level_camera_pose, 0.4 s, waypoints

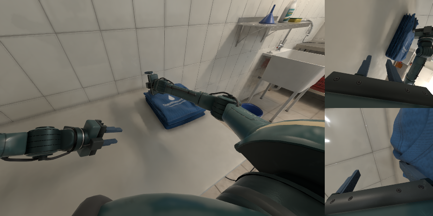R -92 361 695, -45 31 84, 15 95 -27, 110. L -185 382 284, 52 64 57, 43 -77 47, 41. Base. Head -28 40. Camera 1296, 0 64 77, 100 0 0
R477590424455531584515595473110 L454595321552564557543423547041 B500500500 E500500

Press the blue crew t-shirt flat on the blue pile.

R475591423455531584515595473110
